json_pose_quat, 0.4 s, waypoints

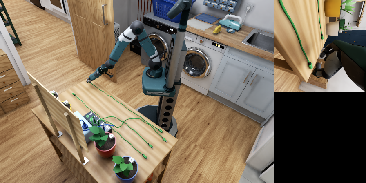R 591 89 46, 54 -39 -74, 61 79 2, 14, tips 17 27 106, 18 67 108, 6 44 75. Base. Camera 170 1245 1038, 1 -73 -69, -100 -6 4
{"arm": {"position": [0.591, 0.089, 0.046], "rotation": [0.342, 0.304, 0.883, -0.106], "gripper": 0.014, "thumb": [0.017, 0.027, 0.106], "index": [0.018, 0.067, 0.108], "middle": [0.006, 0.044, 0.075]}, "base": [0.000, 0.000, 0.000]}

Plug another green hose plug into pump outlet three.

{"arm": {"position": [0.612, 0.068, 0.007], "rotation": [0.344, 0.310, 0.878, -0.123], "thumb": [0.017, 0.026, 0.106], "middle": [0.006, 0.044, 0.074]}}
